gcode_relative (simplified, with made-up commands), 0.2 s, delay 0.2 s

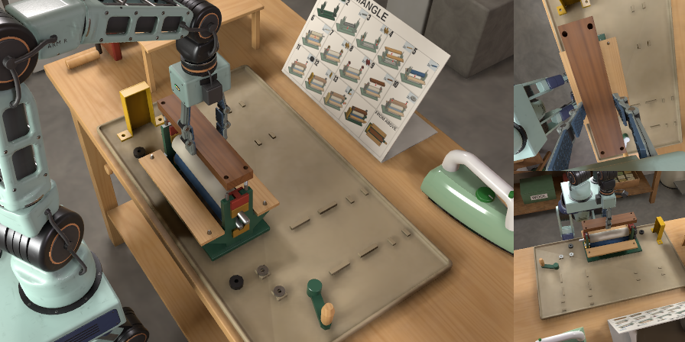R 391 72 242, 0 0 -100, 100 0 0, 59. Base. Camera -9 -695 1112, 37 55 -75, 83 -56 0

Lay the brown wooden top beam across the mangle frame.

G91 G1 X0.0 Y-0.3 Z-4.1 A0.0 B0.0 C0.0 S49.6
